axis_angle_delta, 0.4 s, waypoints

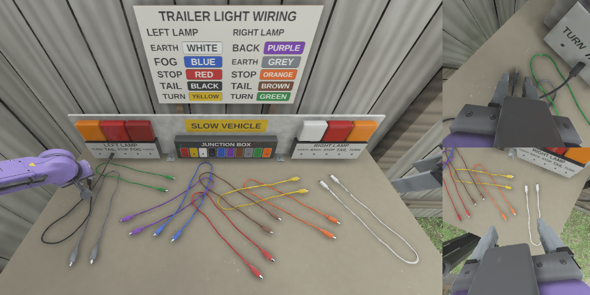R 375 -406 286, 32 20 -93, 54 -84 0, 80. L 532 499 37, 41 28 -87, 56 -83 0, 30. Base. Head 0 46. Camera 130 1 625, 69 1 -72, 1 -100 0

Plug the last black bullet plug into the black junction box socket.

right position: 0.0 0.0 0.0
left position: 0.1 0.1 -1.9; rotation: -0.09 0.06 -0.99 1.1; gripper: 0.0
base: 0.0 0.0 0.0
